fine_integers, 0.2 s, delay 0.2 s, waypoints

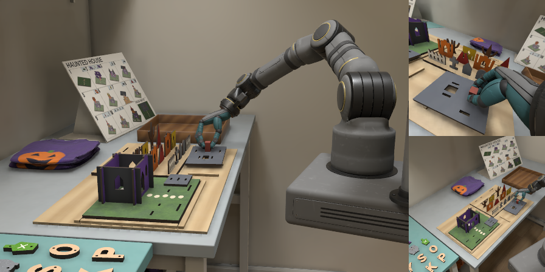R 516 -182 46, -13 48 -87, 96 27 0, 12, tips 13 28 104, 18 52 106, 3 53 105. Base. Camera -94 1107 415, 42 -88 -23, -90 -43 -1
51577,-18222,4580,-16336,-21482,-4378,1168,1259,2800,10439,1813,5178,10568,337,5280,10512,0,0,0

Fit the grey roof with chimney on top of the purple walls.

51577,-18222,5980,-16326,-21483,-4382,0,1382,3968,10046,1758,4400,10334,348,5015,10425,6,-73,0
